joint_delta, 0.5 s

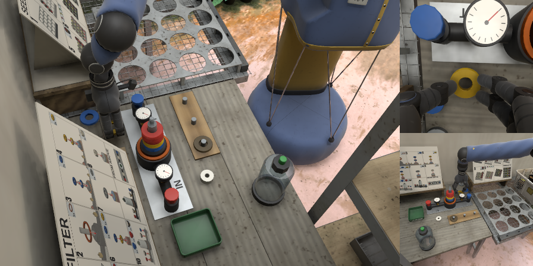R joints -16 121 -9 83 -67 33 77, 579 -887 55, 0 1 -100, 97 26 0, 32, tips 0 -27 176, 15 27 178, -15 27 178. Torso joints 455. Base. Camera 1248 -737 981, -56 9 -82, 7 100 7

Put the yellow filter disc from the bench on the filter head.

R507515497494490517492485t500508497i500494498m500493498 B500500500
